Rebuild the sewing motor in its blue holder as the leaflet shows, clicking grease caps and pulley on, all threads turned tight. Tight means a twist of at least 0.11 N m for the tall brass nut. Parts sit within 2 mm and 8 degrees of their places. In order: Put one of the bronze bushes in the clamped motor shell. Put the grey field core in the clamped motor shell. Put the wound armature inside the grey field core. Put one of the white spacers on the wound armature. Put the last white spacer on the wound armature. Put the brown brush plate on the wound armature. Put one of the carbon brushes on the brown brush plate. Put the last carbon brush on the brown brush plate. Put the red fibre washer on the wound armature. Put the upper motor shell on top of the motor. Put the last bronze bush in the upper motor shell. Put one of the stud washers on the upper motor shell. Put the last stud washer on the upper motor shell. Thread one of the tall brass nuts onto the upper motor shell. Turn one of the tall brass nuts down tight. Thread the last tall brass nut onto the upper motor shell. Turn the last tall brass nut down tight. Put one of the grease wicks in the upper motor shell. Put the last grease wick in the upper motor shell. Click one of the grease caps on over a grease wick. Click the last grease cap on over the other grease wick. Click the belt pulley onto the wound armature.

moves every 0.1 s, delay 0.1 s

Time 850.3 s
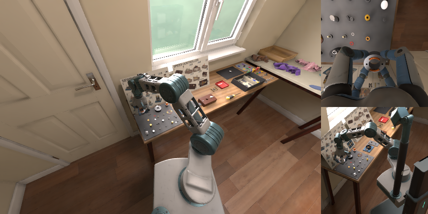C550 R461661381500600500404500529050t500466656i534500657m500535657r465500657e511569337 E499550

R560486515e542489495
R561491516
R561494516
R561496516t500512496m501478491
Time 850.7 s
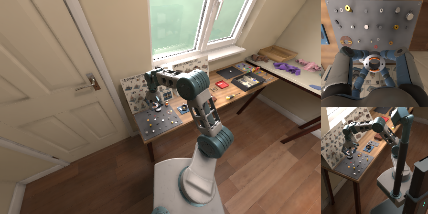C550 R485655388500600500404500529050t500466656i534500657m500535657r465500657e528564335 E499550

R561497516500501500500m501478491
R562499515m501478491
R562499515m501478491
R561499515m502478491
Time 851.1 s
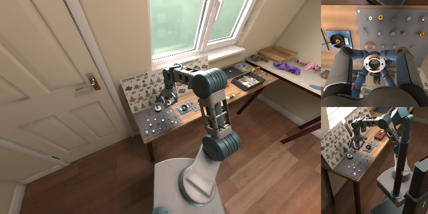C550 R512654395499600500404500529050t500466656i534500657m500535657r465500657e542562335 E499550

R557499515m502478491
R552500514m502478491e525507503
R544501511m502478491
R536504508m502478490
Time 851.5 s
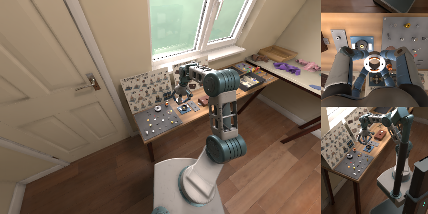C550 R536654401500600500404500529050t500466656i534500657m500535657r465500657e554563336 E499550

R523507505m502478490
R511508503m502478491
R505505502m502478491
Rm502478491
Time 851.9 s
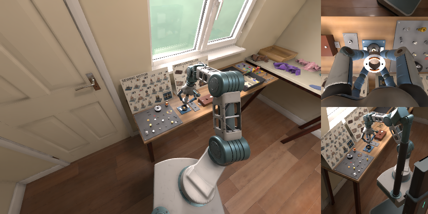C550 R547657404500600500404500529050t500466656i534500657m500535657r465500657e558565338 E499550

R500499500m502478491
Rm502478491
Rm502478491
Rm502478491
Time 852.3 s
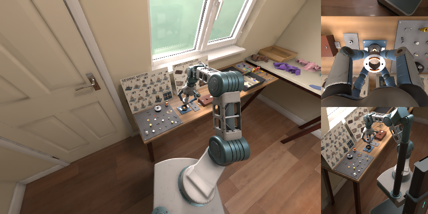C550 R547657404500600500404500529050t500466656i534500657m500535657r465500657e558565338 E499550

Rm502478491
Rm502478491
Rm502478491
Rm502478491
Rm503478491
Rm503478491
Rm503478491
R500501499m503478491
R500503499m503478491
R500505499m503478491
R500505500m503478491
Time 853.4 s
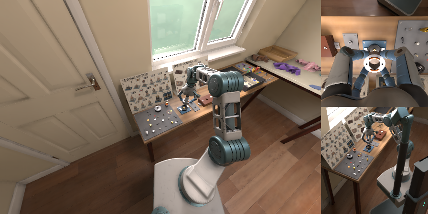C550 R547659404500600500404500529050t500466656i534500657m500535657r465500657e558565338 E499550

R500505500m503478491
R500505500m503478491
R500505500m503478491
R500504500m503478491
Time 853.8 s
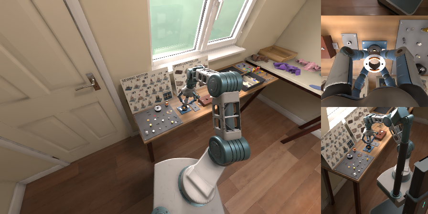C550 R547661404500600500404500529050t500466656i534500657m500535657r465500657e558566339 E499550

R500504499m503478491
R500505499m503478491
R500506500m503478491
R500508500m503478491
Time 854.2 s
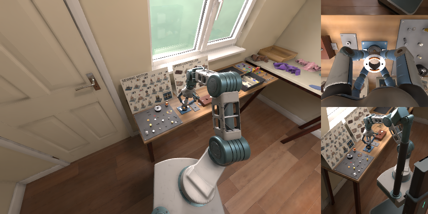C550 R547664404500600500404500529050t500466656i534500657m500535657r465500657e558567340 E499550

R500505500m503478491
R500504499m503478491
R500504500m504478491
R500505500m504478491
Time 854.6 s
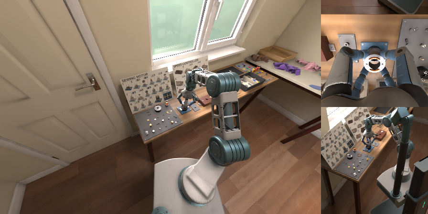C550 R547666404500600500404500529050t500466656i534500657m500535657r465500657e558568340 E499550

R500505500m504478491
R500505500m504478491
R500504500m504478491
R500504500m504478491
